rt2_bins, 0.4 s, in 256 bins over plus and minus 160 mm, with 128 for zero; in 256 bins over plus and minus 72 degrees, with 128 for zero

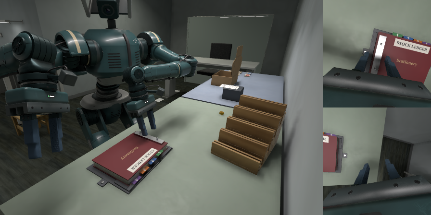R 467 -446 184, 40 -20 -90, 51 -77 39, 46. L 405 -110 70, 29 6 -95, 22 -98 0, 47. Base. Camera 849 -502 410, -64 66 -39, 72 70 1

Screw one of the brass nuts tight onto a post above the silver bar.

0 128 128 128 128 128 128 149 147 188 133 125 134 149 147 128 128 128
